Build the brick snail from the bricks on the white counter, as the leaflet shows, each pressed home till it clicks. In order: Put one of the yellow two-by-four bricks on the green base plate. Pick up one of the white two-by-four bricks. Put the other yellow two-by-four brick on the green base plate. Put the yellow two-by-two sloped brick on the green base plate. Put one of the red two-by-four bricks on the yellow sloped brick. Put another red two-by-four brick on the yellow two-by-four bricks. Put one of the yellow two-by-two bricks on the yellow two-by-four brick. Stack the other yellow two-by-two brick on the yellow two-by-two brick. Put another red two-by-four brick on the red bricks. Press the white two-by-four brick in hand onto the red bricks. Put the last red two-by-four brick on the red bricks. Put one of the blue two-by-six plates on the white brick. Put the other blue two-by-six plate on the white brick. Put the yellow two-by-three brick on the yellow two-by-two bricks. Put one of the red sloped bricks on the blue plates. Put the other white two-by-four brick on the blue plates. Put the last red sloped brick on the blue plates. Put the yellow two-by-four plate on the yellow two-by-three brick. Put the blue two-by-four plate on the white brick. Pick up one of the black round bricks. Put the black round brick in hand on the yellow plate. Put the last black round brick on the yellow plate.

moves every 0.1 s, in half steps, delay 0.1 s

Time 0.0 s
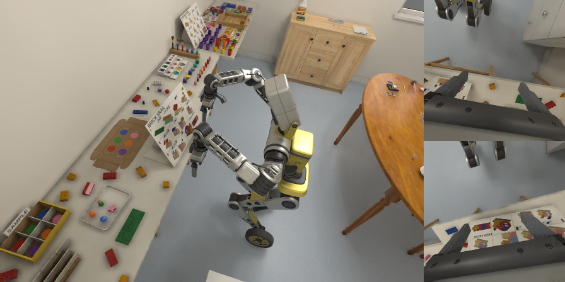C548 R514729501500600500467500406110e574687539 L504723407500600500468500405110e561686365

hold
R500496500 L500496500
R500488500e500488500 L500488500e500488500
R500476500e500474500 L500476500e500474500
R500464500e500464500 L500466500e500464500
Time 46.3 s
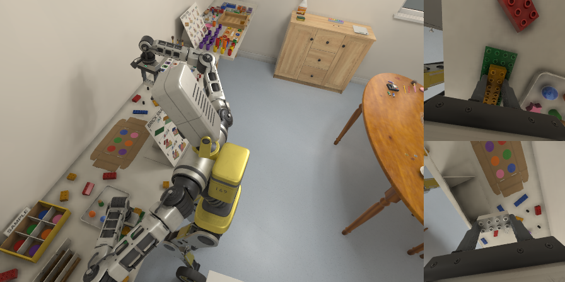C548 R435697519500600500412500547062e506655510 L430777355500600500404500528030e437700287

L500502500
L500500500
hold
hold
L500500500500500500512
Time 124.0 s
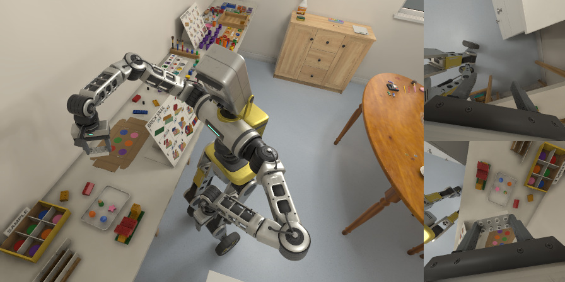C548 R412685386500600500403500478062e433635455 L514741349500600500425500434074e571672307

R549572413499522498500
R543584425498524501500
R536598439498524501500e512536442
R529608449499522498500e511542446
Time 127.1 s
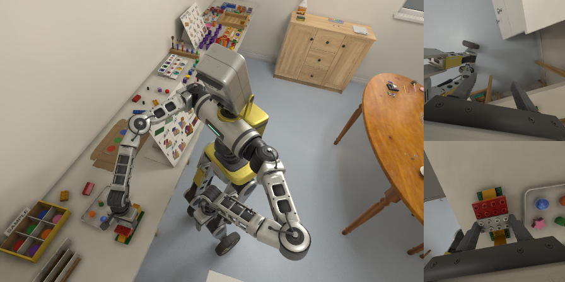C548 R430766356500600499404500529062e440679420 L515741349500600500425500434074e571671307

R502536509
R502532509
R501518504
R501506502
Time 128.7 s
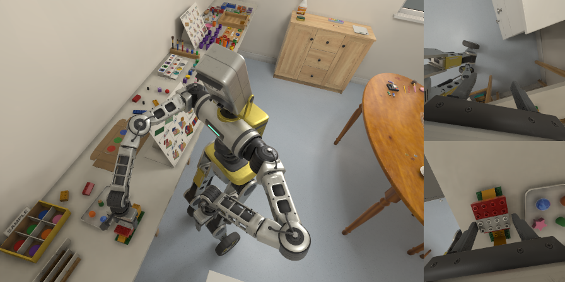C548 R430767356500600499404501529074e440680420 L514741349500600500425500434074e571671307

R499462521500504484500
R495458539500506474500
R490452564498510466500
R487448584495512461505
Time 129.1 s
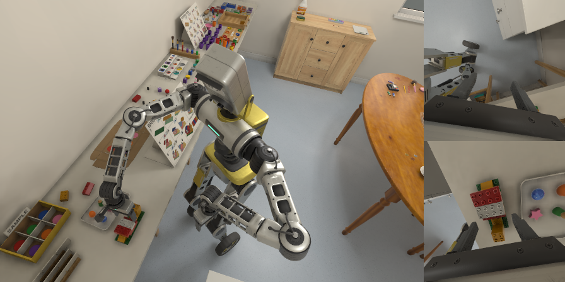C548 R429758362514599499406514532074e435675426 L514741349500600500425500434074e571671307

R485452601493514462500
R484462612493514465500
R481472617490516472500
R478482620490516477500e480494636
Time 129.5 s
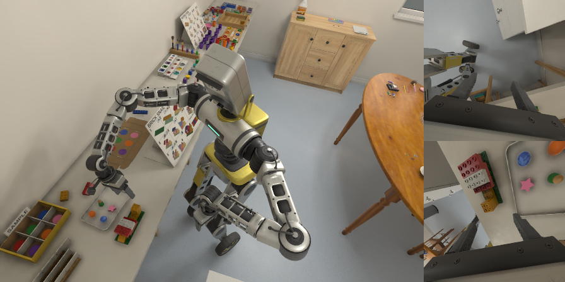C548 R425749384539592491417539540079e423672450 L514741349500600500425500434074e571671307

R478492620489516483500e494498635
R478498620489516489500e506502630
R478504620488518492500
R478508620489518496500
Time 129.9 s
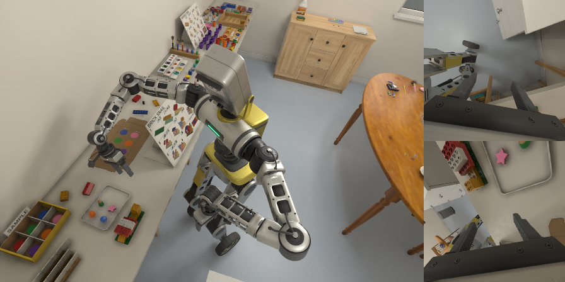C548 R420747410546586477428552546079e422671480 L514742349500600500425500434074e572672307

R478512620490518500500
R478514620490520503500
R478516620491522505500
R478516620492524506500
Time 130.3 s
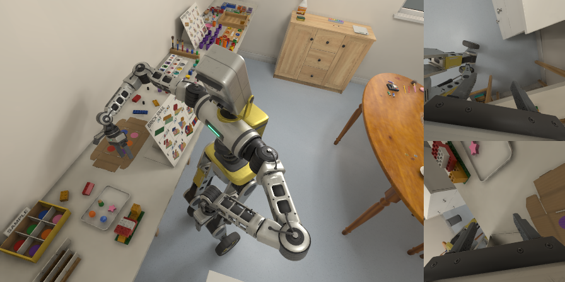C548 R415749436541583463435555552079e431674507 L514741349500600500425500434074e572672307

R478514620495526509500
R478514620494530512500
R478514620496532514500
R479514621500536516500
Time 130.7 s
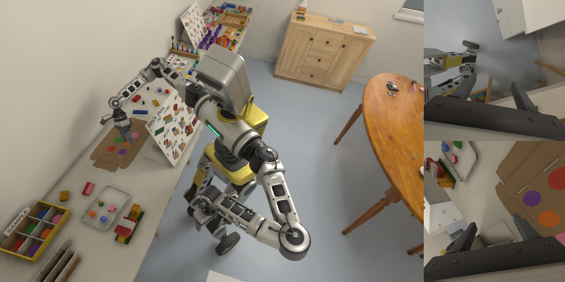C548 R411753462525584451443554562079e447676527 L514741349500600500425500434074e572672307

R477512623501538517500e593512554
R478510624502540519500e592516545
R478510624505542519500e583512534
R478510627508544517500e577504526
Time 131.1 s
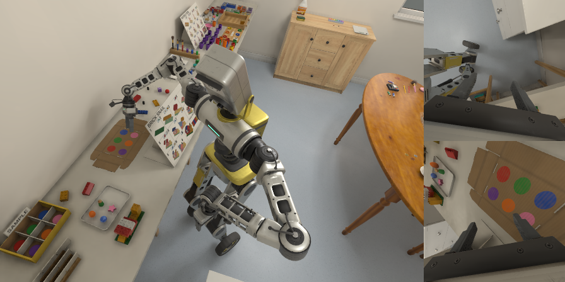C548 R406755489499585448456546577079e467679538 L514741349500600500425500434074e572672307

R478508627510544515500e565506518
R479508629511544514500
R481508630513544513500
R482510632514542512500
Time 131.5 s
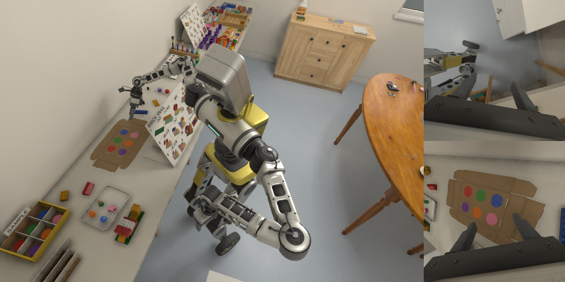C548 R401757517474587459480537591079e481680543 L515741349500600500425500434074e571671307

R479510631516542510500e520502502
R480510633517542509500e508506501
R479512631520538509500e494506499
R481514630522536508500
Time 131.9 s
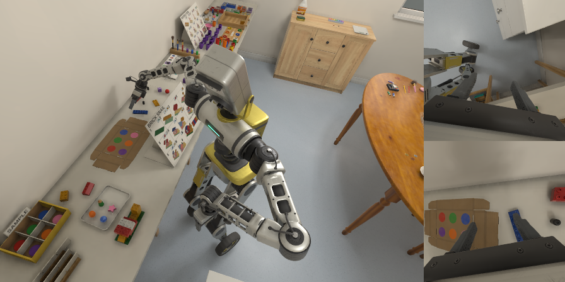C548 R397759546457588481507525597079e485680543 L514741349500600500425500434074e571672307

R482516616521534507500
R486516598521528507500
R489514570515518506500
R492510545510510503500
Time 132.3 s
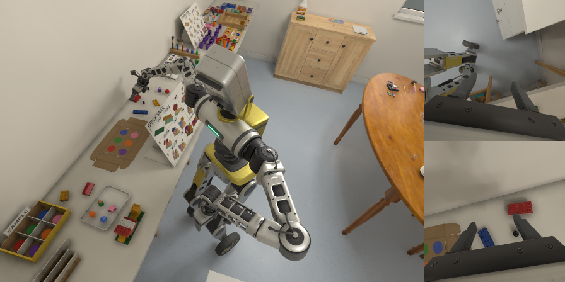C548 R394762570451587504528511595079e481681543 L514741349500600500425500434074e572672307

R494506525507506502500
R497504512504504502500
R499502506
hold
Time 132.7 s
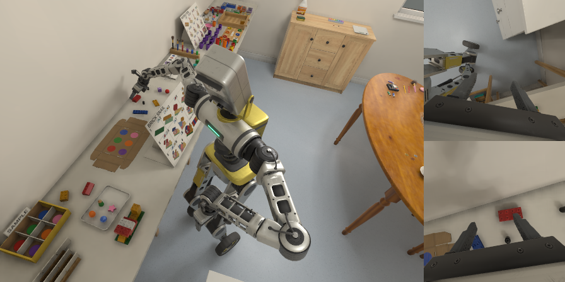C548 R393763575450586509532508594079e479682542 L514741349500600500425500434074e572672307

hold
hold
R501498514503500500500
R502498529505500503500
R500510538511506501500
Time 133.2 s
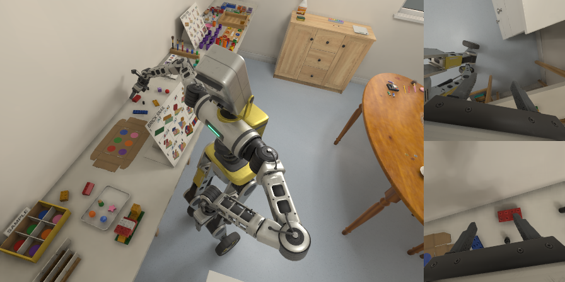C548 R393763577450586510532508594079e478683542 L514741349500600500425500434074e572672307

R498524542514510499500
R494526531511508501500
R495526517507504505500
R498520507
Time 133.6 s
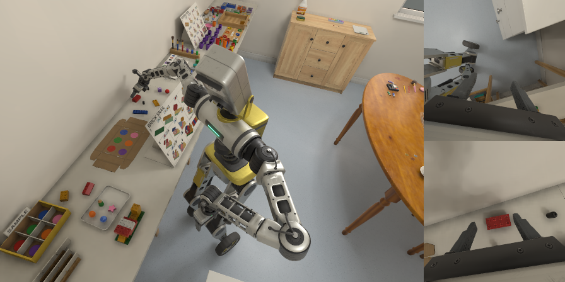C548 R393767584449584520537500593079e474686540 L514741349500600500425500434074e572672307

R500512503
hold
hold
hold
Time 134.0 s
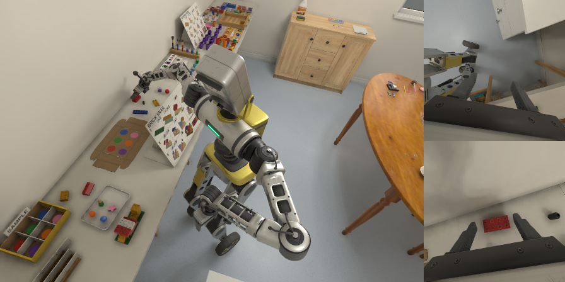C548 R392770585448583521537500593079e474688540 L514741349500600500425500434074e572672307

R500514500e503522495
R501528502e503538490
R501534502e500548487
R500532500e500548484
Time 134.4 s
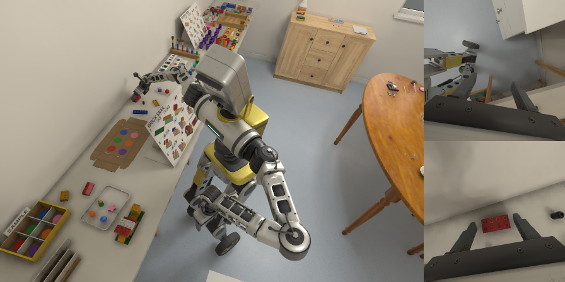C548 R393774585448583521537500593079e474693539 L514741349500600500425500434074e572672307

R502522499e501534489
R502512499e501518494
R500504500e499508496
hold
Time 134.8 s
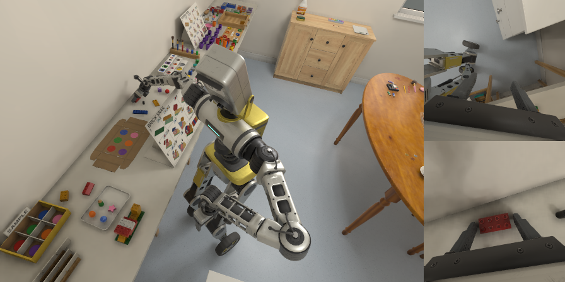C548 R393777585448583521537500593079e474700536 L515741349500600500425500434074e571672307

hold
R501506502500502500460
R501504502500502500460
R502504499499500498460
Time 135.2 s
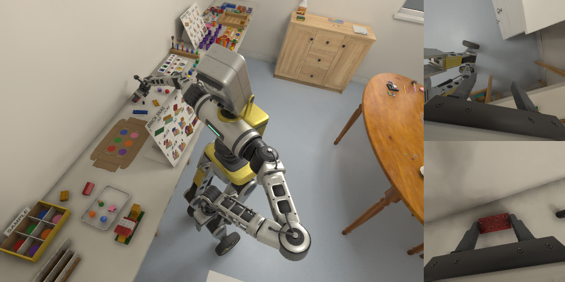C548 R392777586448583522537499593063e474700536 L515742349500600500425500434074e571671307

R502504499499500498490
R500504500498500501490
R500504500498500501490
hold
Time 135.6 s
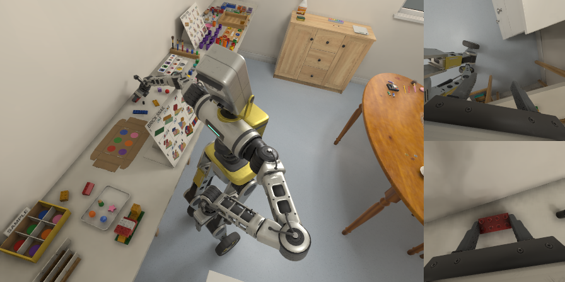C548 R392777585448583521537500593062e474700536 L515741349500600500425500434074e571671307

hold
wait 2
R500494487
R499484470e525470519
R497472444e527448525
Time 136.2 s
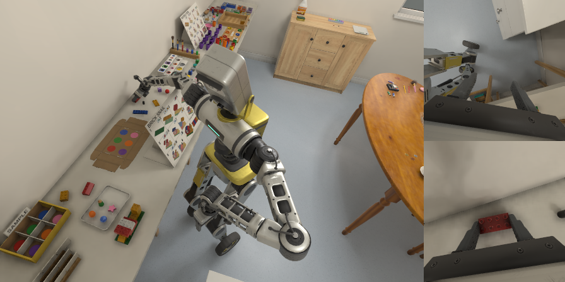C548 R392777584448583521537500593062e475699537 L514742349500600500425500434074e571672307

R494470418e519434524
R491472395e511436517
R491472382499500498500e513460510
R491468379e515484506
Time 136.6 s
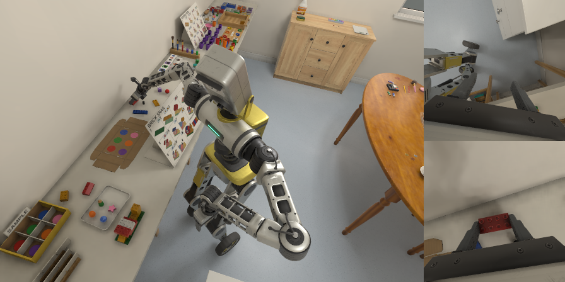C548 R391771568448583521537499593062e479687541 L514741349500600500425500434074e571672307

R491468379e514506502
R490470381e502510499
R488470379
R488472379
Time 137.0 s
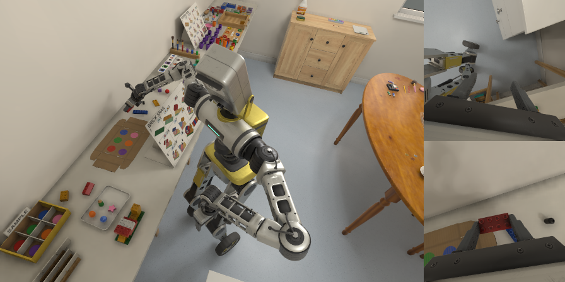C548 R389764542448583521537499593062e481686542 L515741349500600500425500434074e571671307

R490472381
R490474381e435468485
R491474379500498500500e415448476
R494480377e413458467
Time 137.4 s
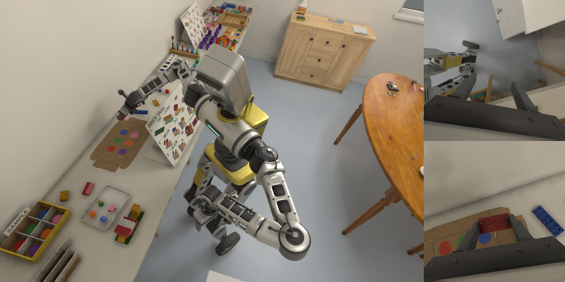C548 R387758516448583521537500593062e472684540 L514741349500600500425500434074e571672307

R492482377e412478457
R490482378e411484445
R493488378e412488437
R494492377e415488425
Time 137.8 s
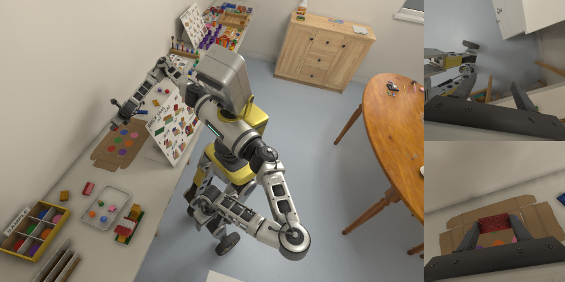C548 R385753489448583521537499593062e452677530 L514741349500600500425500434074e571672307

R498498379e420492415
R512508383
R530520390
R552522398500498500500
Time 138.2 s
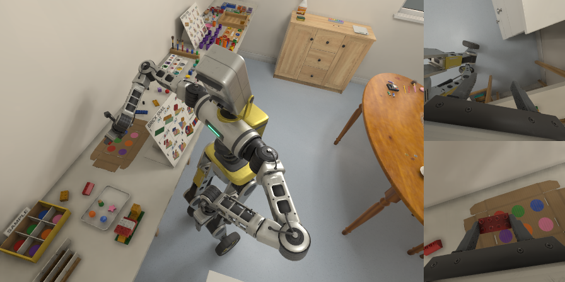C548 R386753463448583521537499593062e434675513 L514741349500600500425500434074e571672307

R571524406
R579528412e466518415
R580536414e470522404
R579544417e478532398
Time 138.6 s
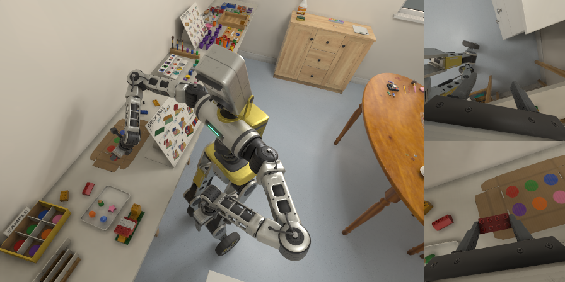C548 R399758442447582521536499593062e425679494 L514741349500600500425500434074e571672307

R574552423
R564556436
R553554451
R530542471
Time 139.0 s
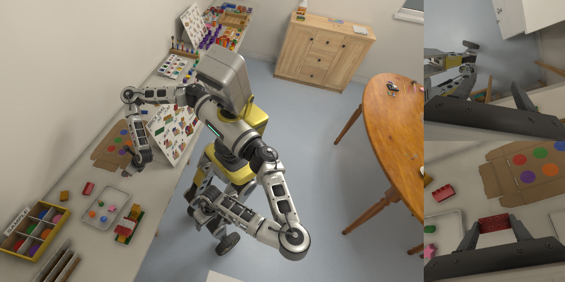C548 R415769425448582521536499593062e422688472 L514741349500600500425500434074e571671307

R514530486
R505520496
R500512500
R498506501
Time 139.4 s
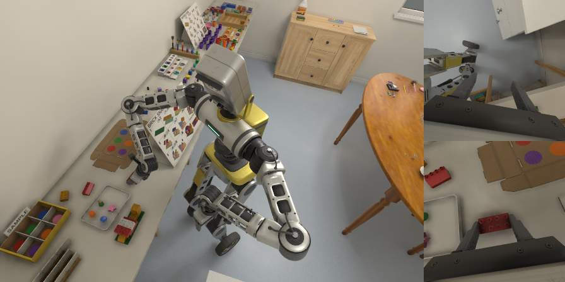C548 R420776421448583521536499593062e424693466 L514741349500600500425500434074e571671307

R500502500
hold
hold
R500500500500500500512
hold
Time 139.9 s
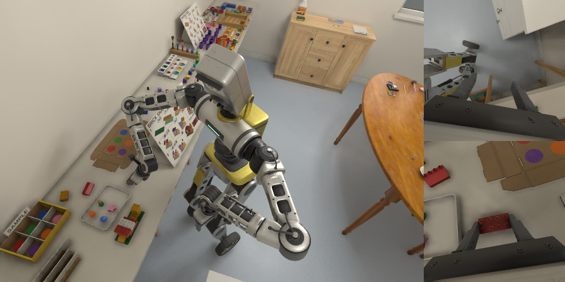C548 R420777421448583521536499593062e424694466 L514741349500600500425500434074e571671307

hold
hold
R500492500
R500480500499500498500
R502474499495500491500
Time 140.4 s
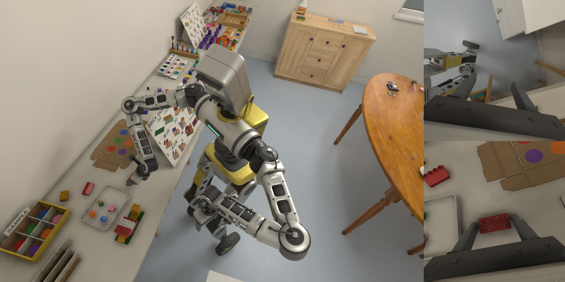C548 R420777421448583521536499593074e424694466 L514741349500600500425500434074e571672307

R503480498491500476500
R504484499486500463500e494468551
R504484499482500451500
R502484499479500448505
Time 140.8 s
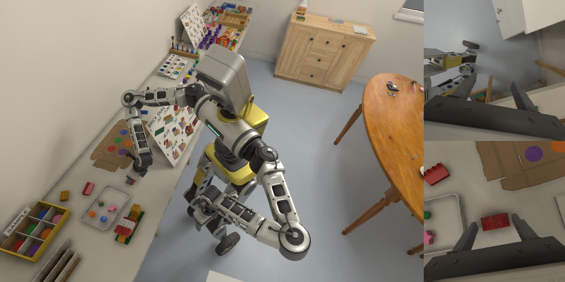C548 R421772421462591515536499593074e422688474 L514742349500600500425500434074e571672307

R497490500481500454500
R494498502486500466500
R493502501490500477500
R494506502496500488500
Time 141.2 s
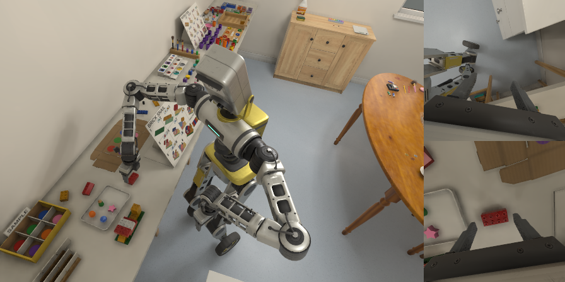C548 R420770421494600502536500593079e423685485 L514741349500600500425500434074e572672307

R498508501
R501508502
R500504500500500500500
hold
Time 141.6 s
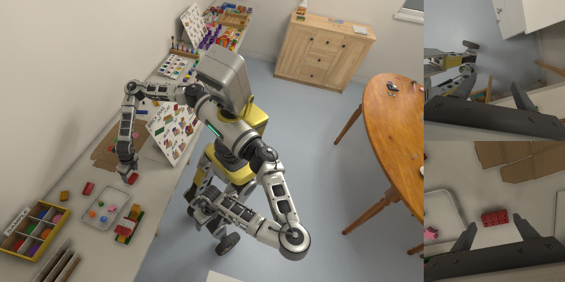C548 R420771421500600500536500593079e424686486 L514741349500600500425500434074e572672307

hold
hold
R501514502
R501526502
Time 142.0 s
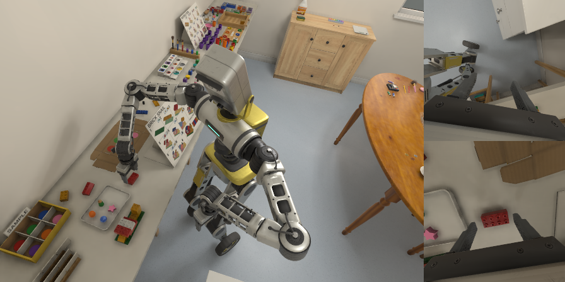C548 R420772421500600500536500593079e424686486 L514741349500600500425500434074e571672307

R500528500
R499522498
R500518500
R500510500
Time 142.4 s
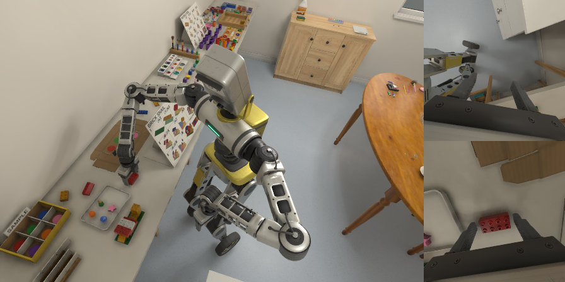C548 R420777421500600500536500593079e424688485 L514741349500600500425500434074e571672307

R500504500
hold
hold
R500500500500500500460
R500500500500500500460
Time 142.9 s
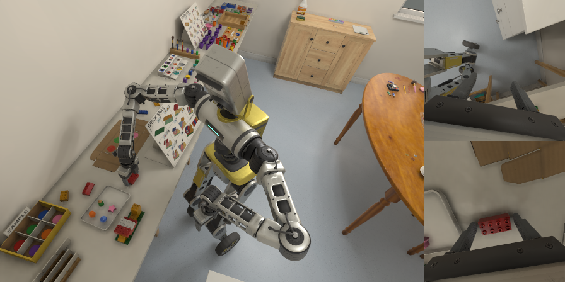C548 R420778421500600500536500593079e424689485 L514741349500600500425500434074e571672307

R500500500500500500460
R500500500500500500490
R500500500500500500490
R500500500500500500490
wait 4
R500484500
R500464497500494500500
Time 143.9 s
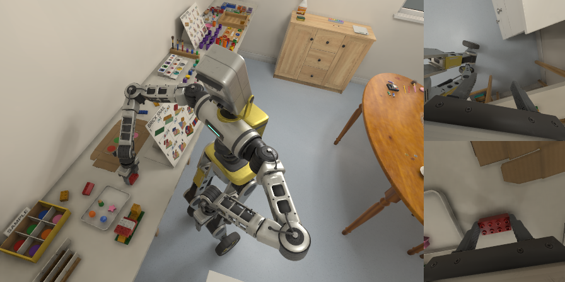C548 R420778421500600500536500593062e424689485 L514741349500600500425500434074e571672307

R501446489500480500500
R505436478500464500500e493468488
R508436458500448500500
R511444440500438500500
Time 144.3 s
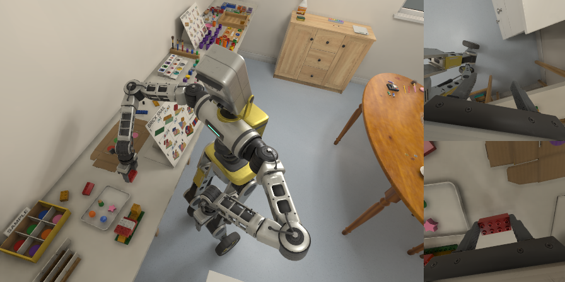C548 R420768419500600500522500598062e423684485 L514741349500600500425500434074e571672307

R514458428502434499500
R518470420500434500500
R517478415498434501500
R516486414500432500500
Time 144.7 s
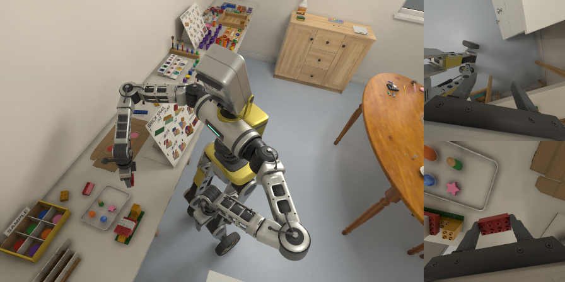C548 R423758404500600500474500597062e421681472 L514741349500600500425500434074e571672307

R517492412500432500500
R520496413498434501500
R519500414498434501500
R517502415500434500500
